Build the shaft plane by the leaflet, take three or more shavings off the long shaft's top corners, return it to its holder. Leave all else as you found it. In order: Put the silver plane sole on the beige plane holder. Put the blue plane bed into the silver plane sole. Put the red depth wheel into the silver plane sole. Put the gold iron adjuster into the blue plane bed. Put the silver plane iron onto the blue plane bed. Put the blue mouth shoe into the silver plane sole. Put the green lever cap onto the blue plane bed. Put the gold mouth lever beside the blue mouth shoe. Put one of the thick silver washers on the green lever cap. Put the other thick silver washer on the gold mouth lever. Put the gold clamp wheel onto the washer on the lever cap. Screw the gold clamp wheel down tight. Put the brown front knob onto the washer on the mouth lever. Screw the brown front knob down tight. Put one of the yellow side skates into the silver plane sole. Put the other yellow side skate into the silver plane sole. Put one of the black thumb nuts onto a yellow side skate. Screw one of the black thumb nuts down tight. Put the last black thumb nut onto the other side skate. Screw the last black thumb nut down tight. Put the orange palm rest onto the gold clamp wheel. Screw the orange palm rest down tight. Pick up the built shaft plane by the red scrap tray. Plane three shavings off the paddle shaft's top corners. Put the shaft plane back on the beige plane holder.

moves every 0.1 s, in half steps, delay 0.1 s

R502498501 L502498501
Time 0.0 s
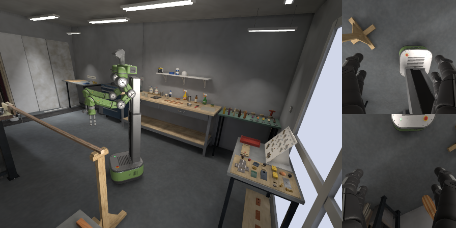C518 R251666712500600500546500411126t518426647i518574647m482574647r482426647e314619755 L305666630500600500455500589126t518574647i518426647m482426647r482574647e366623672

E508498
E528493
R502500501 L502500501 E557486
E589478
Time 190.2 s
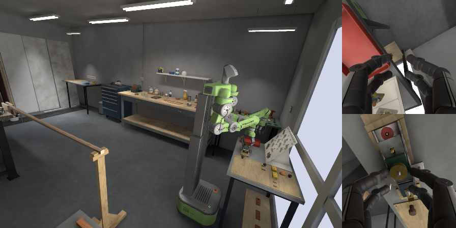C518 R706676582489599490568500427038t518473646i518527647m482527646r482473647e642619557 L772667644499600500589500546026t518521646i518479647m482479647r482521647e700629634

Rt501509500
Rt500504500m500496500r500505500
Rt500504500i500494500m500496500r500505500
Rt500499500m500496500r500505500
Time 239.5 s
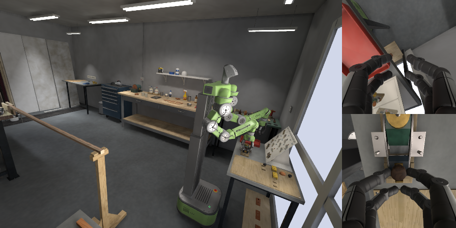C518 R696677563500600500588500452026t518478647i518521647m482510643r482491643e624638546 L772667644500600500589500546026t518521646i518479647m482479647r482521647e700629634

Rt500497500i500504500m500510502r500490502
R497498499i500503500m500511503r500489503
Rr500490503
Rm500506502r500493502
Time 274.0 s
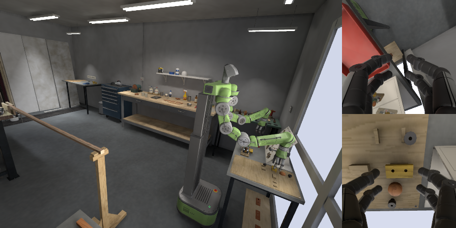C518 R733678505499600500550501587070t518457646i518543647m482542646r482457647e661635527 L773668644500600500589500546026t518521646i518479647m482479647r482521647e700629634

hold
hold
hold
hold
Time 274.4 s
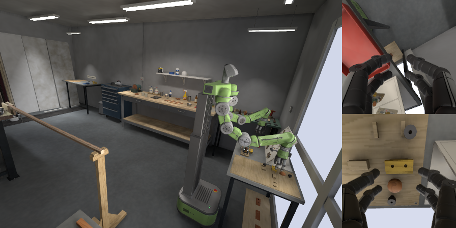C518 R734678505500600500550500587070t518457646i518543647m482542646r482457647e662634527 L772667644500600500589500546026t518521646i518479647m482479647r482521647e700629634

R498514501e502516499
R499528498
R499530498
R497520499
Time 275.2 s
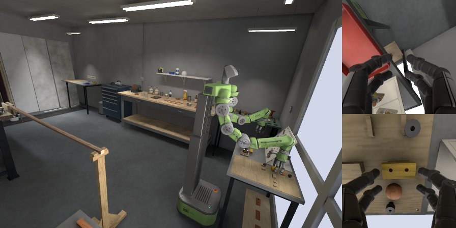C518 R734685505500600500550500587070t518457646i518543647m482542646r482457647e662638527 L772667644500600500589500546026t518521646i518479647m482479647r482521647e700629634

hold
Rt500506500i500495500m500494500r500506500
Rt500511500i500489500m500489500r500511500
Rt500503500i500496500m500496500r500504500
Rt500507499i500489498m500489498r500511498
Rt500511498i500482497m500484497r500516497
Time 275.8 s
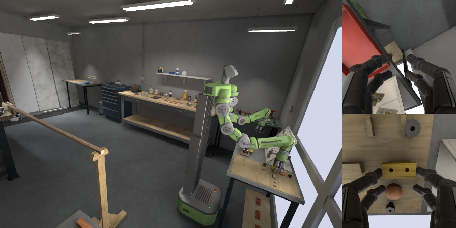C518 R734685505500600500550500587058t518463647i518538647m482535646r482464647e662638527 L772667644500600500589500546026t518521646i518479647m482479647r482521647e700629634

Rt500515497i500479496m500480496r500520496
R497490499i500481496m500486497r500514497
R497474499t500519496i500477495m500489497r500511497
R485466511500486500500t500517497i500479496m500496499r500504499
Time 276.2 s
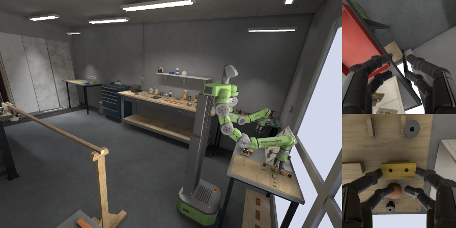C518 R734683505500600500550500587055t518465646i518535646m482517643r482483643e662638527 L772667644499600500589500546026t518521646i518479647m482479647r482521647e700629634

R466466529500462500500t500514498i500483497m500502501r500498501
R450472542500442500500t500510499i500486498m500508503r500492503
R441478550500430500500t500508499i500488498m500510503r500490503
R437484555501424502500t500507499i500491499m500510503r500490503
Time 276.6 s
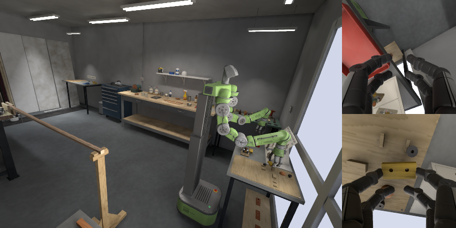C518 R727677512501600499520501598055t518465647i518536647m482518644r482482644e656638530 L773667644499600500589501546026t518521646i518479647m482479647r482521647e700629634

R436486553501422502500t500506499i500492499m500508502r500492502
R437486555501422502500m500504501r500496501
R437486555501424502500t500509498i500488498m500498499r500502499
R440486555501424502500t500512498i500483497m500492498r500508498
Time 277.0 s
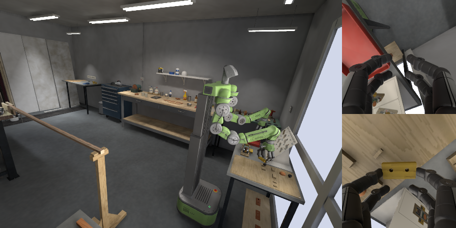C518 R713674524501600500463501593056t518465647i518537647m482527646r482473646e643638537 L772667644499600500589501546026t518521646i518479647m482479647r482521647e700629634

R441486557501422502500t500514497i500480496m500490497r500510497
R444486560501422502500
R452486562501424502500t500511498i500483497m500499500r500501500
R459486565501424502500t500508499i500487498m500505502r500495502
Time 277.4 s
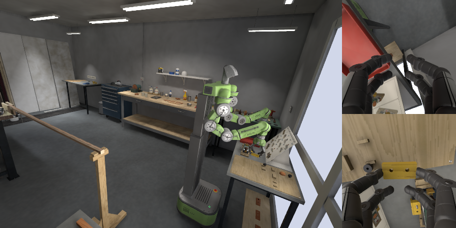C518 R701670537501600500418501557055t518466647i518537647m482517643r482482643e629634541 L772667644499600500589501546026t518521646i518479647m482479647r482521647e700629634

R465486568501424502500t500507499i500489498m500508502r500492502
R473486573500424500500t500506499i500491499m500508502r500492502
R479488576500424500500t500505499i500492499m500507501r500493501
R482486577501424502500t500506499i500491499m500503500r500497500e499492510
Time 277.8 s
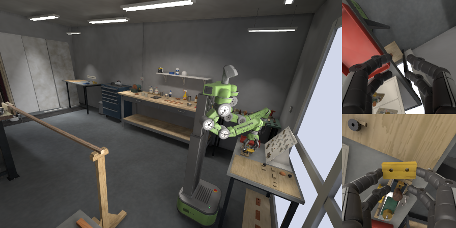C518 R695667552500600499400501502056t518465647i518537647m482525645r482475646e622630544 L772667644499600500589501546026t518521646i518479647m482479647r482521647e700629634

R485486578503426501500t500510498i500486498m500496499r500504499e507498512
R486486580503426501500t500514497i500480496m500489497r500511497e511496515
R486484580501424502500t500517496i500476494m500486496r500514496e512494516
R487488579502426499500t500516497i500477495m500490497r500510497
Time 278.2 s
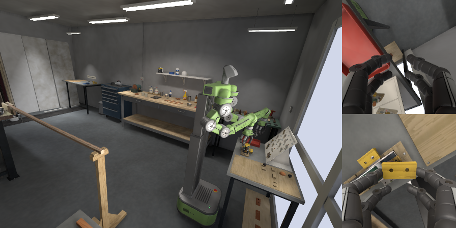C518 R692665570500600499415499447055t518466647i518536647m482521644r482479644e623628547 L772667644499600500589500546026t518521646i518479647m482479647r482521647e700629634

R486496577502428499500t500512497i500482496m500499500r500501500
R488516560502442499500t500509499i500486498m500507503r500493503
R493546532502470499500t500507499i500489498m500510503r500490503
R496562509503490501500t500506499i500491499m500510502r500490502
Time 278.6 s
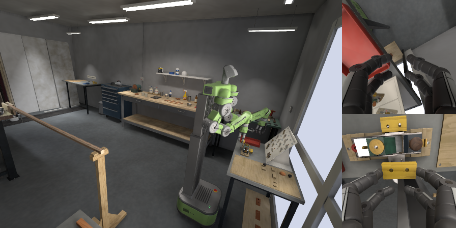C518 R690667585500600499448499414055t518465647i518536647m482518644r482481644e625628551 L772667644500600500589500546026t518521646i518479647m482479647r482521647e700629634

R497560499t500506499i500492499m500508501r500492501
R498542497m500504501r500496501e494522497
R497518499t500510498i500487498m500497499r500503499e496506498
Rt500514497i500480496m500490497r500510497e497502499
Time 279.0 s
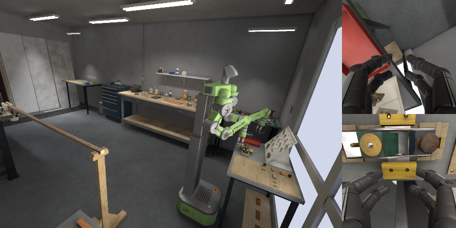C518 R690678585499600500450500413056t518465647i518537647m482527646r482473646e624635550 L772667644499600500589500546026t518521646i518479647m482479647r482521647e700629634

Rt500517496i500476495m500486496r500514496
Rt500515497i500477495m500491498r500509498
Rt500513497i500481496m500499500r500501500
Rt500510498i500485497m500506502r500494502
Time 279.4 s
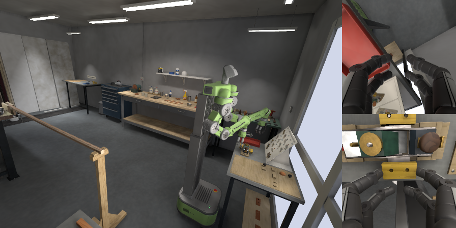C518 R690678585500600500450500413054t518466646i518536647m482515642r482485642e624635550 L772667644500600500589500546026t518521646i518479647m482479647r482521647e700629634

Rt500508499i500488499m500509503r500491503
R499498498t500506499i500490499m500509503r500491503
Rt500505499i500492499m500508502r500492502
Ri500492499r500494501
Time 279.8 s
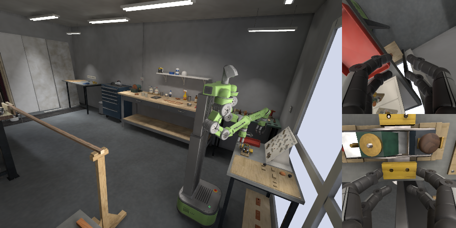C518 R690678585499600500450500413055t518465647i518537647m482524645r482476646e624635550 L772667644500600500589500546026t518521646i518479647m482479647r482521647e700629634

Rt500507499i500490499m500501500r500499500
Rt500510498i500485497m500495498r500505498
R496504500501500502500t500515497i500478495m500488496r500512496
R496508500502500503500t500516497i500477495m500488497r500512497
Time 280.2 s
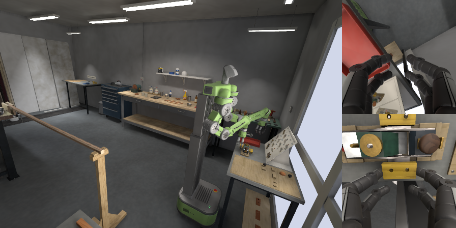C518 R690678585499600501450500413055t518465646i518537647m482524645r482476645e624635550 L772667644500600500589500546026t518521646i518479647m482479647r482521647e700629634

R496512500t500515497i500479496m500493498r500507498
R497516499t500512498i500483497m500501501r500499501
R497522499t500509498i500487498m500507502r500493502
R497526499t500507499i500489499m500509503r500491503
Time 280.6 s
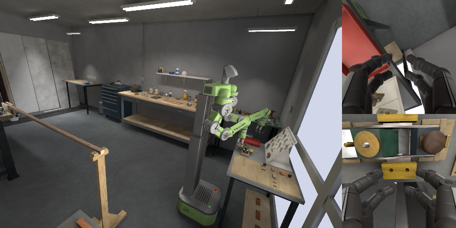C518 R690681585498600501450500413055t518466647i518536647m482516643r482483643e624637550 L772667644500600500589500546026t518521646i518479647m482479647r482521647e700629634

R497516499t500506499i500491499m500509502r500491502
Rt500505499i500492499m500507501r500493501
R497500499t500506499i500491499m500503500r500497500
Rt500509499i500487498m500497500r500503500
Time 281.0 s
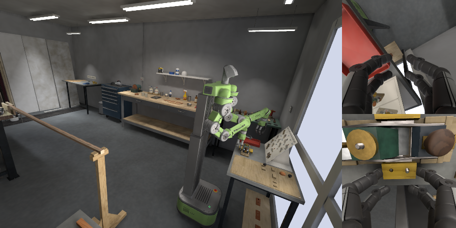C518 R690684586498600501450500413056t518465647i518537647m482526645r482474646e624639550 L772667644500600500589500546026t518521646i518479647m482479647r482521647e700629634

Rt500514498i500481497m500490498r500510498
Rt500509498i500487498m500494498r500506498
Rt500501500i500498500m500502500r500498500
Rt500498500i500501500m500508501r500492501
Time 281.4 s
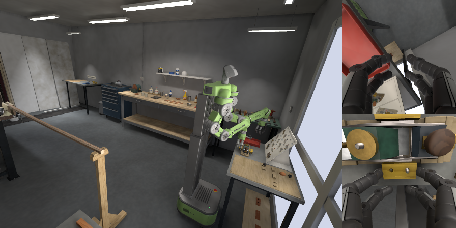C518 R690684586498600501450500413055t518466647i518537647m482520644r482480644e624639550 L772667644499600500589500546026t518521646i518479647m482479647r482521647e700629634

Rt500498500i500502500m500508502r500492502
Rt500497500i500502500m500506501r500494501
Rt500497500i500503500m500505501r500495501
Rt500493500i500507500m500512501r500488501
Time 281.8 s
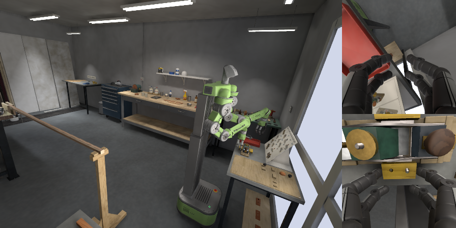C518 R690684586498600501450500413060t518463647i518539647m482528646r482472646e624639550 L772667644500600500589500546026t518521646i518479647m482479647r482521647e700629634

Rt500496500i500505500m500512501r500488501
Ri500502499m500510500r500490500
Ri500499500
Ri500498500m500503500
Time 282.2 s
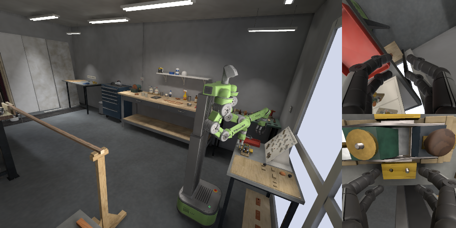C518 R690684586498600501450500413070t518458647i518543647m482540646r482460647e624639550 L772667644500600500589500546026t518521646i518479647m482479647r482521647e700629634

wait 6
R497498499
R497488499
R497464499
R500442493500504500500
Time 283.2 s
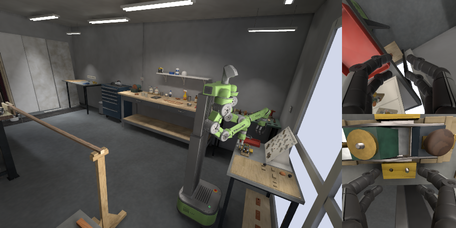C518 R690683585498600501450500413068t518458647i518542647m482542647r482458646e624638550 L772667644500600500589500546026t518521646i518479647m482479647r482521647e700629634

R508432474500516500500
R521442451502534499500
R533476428503552498500
R540506413504564500500
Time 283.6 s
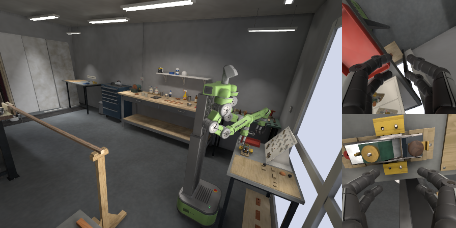C518 R692670580499600502439501421068t518458647i518542647m482542647r482458646e625631549 L772667644500600500589501546026t518521646i518479647m482479647r482521647e700629634

R543516406504568500500e515512482
R545516405504568500500e518508483
R543516406504568500500
R541514407504570500500
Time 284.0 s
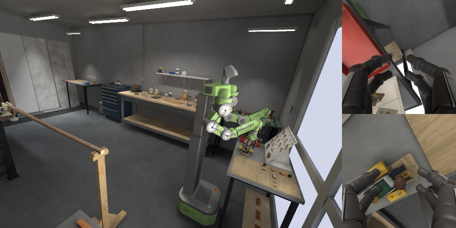C518 R702673560501600507408503460068t518458647i518542647m482542647r482458646e629634545 L773667644500600500589500546026t518521646i518479647m482479647r482521647e700629634

R544514408504570500500
R544516408505568501500
R543514406505566501500
R538512414505562501500
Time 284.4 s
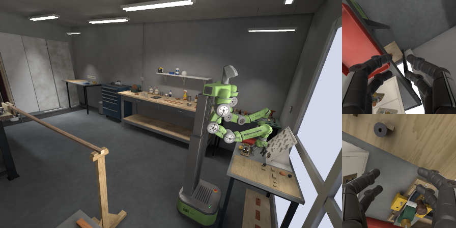C518 R712676540504599510401502512068t518458647i518542647m482542647r482458646e637637540 L772667644500600500589500546026t518521646i518479647m482479647r482521647e700629634

R530510432505550501500
R520506454503534501500
R509502479500516500500
hold
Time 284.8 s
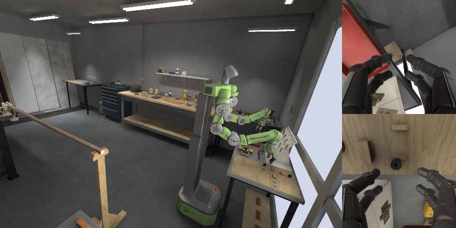C518 R720679525506599513412499548068t518458647i518542647m482542647r482458646e644639535 L773667644500600500589500546026t518521646i518479647m482479647r482521647e700629634

R496498500
hold
Rt500504500i500496500m500496500r500505500
Rt500510500i500490500m500490500r500510500
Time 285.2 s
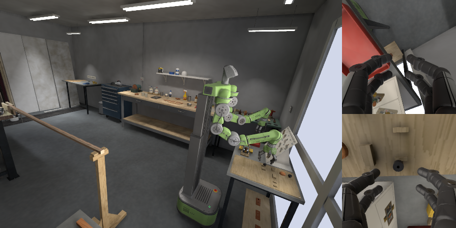C518 R720679524506599512413499550068t518458647i518542647m482542647r482458646e644639534 L772667644500600500589500546026t518521646i518479647m482479647r482521647e700629634

Rt500512500i500488500m500488500r500512500
Rt500512500i500488500m500488500r500512500
Rt500502500i500497500m500498500r500502500
Rt500507498i500491498m500491498r500509498
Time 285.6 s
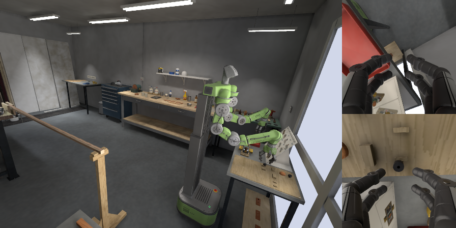C518 R720679524506599512413499550046t518470647i518531647m482531647r482469646e644639534 L772667644499600500589500546026t518521646i518479647m482479647r482521647e700629634

Rt500504500i500496500m500496500r500503500
Rt500504499i500494498m500495499r500505499
Rt500499501i500500501m500501501r500499501
Rt500502500i500497500m500497500r500502500
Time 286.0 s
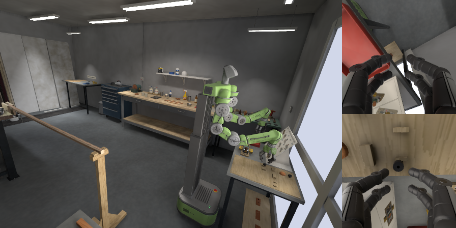C518 R720679524506599512413499550033t518475646i518524646m482525646r482475646e644639534 L772667644500600500589500546026t518521646i518479647m482479647r482521647e700629634

R497504499t500508498i500490498m500490498r500510498
R498520501t500501500i500499500m500499500r500501500
R498530501499500498500i500502501
R498528501
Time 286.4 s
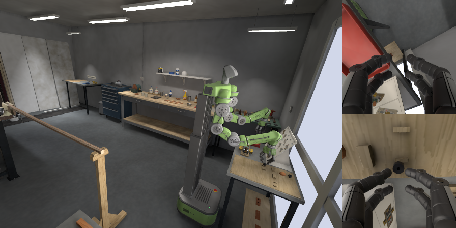C518 R720682524506599512413499550025t518478646i518520646m482521645r482479645e644640535 L772667644500600500589500546026t518521646i518479647m482479647r482521647e700629634

R497518499r500497501
R497508499r500499501
hold
hold
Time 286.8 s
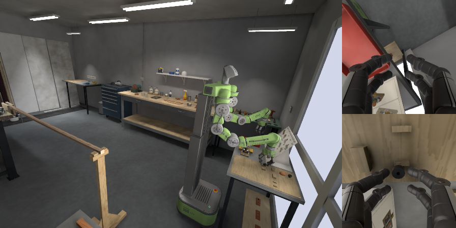C518 R720686524507599512413500550032t518476646i518524647m482524646r482476647e643642535 L772667644500600500589500546026t518521646i518479647m482479647r482521647e700629634

Rt500501500i500497499m500499500r500502500
Rt500507500i500494500m500494500r500507500
Rt500511500m500490500r500511500
Rt500505500i500495500r500505500
Rt500505500i500494500m500496500r500506500
Rt500502499i500496499r500503499
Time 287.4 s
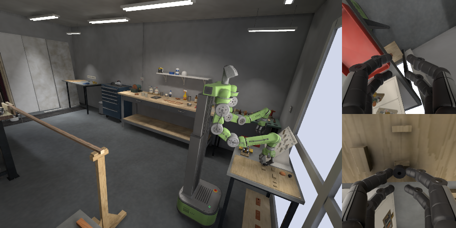C518 R720686524507599512413500550020t518483647i518519647m482516646r482484647e643642535 L772667644500600500589500546026t518521646i518479647m482479647r482521647e700629634

Rt500506498i500492497m500495498r500508497
Rt500510496i500487495m500490496r500511495
Rt500510496i500486494m500489495r500511495
R497488499t500511496i500486495m500492497r500508497
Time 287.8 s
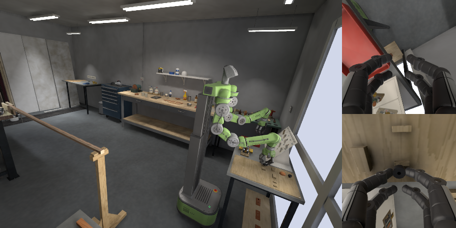C518 R720686524507599512413500550018t518484647i518518647m482511645r482490644e643642535 L772667644500600500589500546026t518521646i518479647m482479647r482521647e700629634

R495476499
R481468488499488498500i500486495
R465466474498472497500
R447474459497456495500
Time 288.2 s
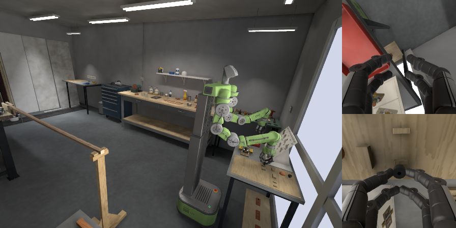C518 R719681524507599512411501547017t518484646i518518647m482507643r482495643e642640535 L773668644499600500589501546026t518521646i518479647m482479647r482521647e700629634

R434482450497446495500
R439488454497452495500
R455492466498462497500
R473496481497478499500
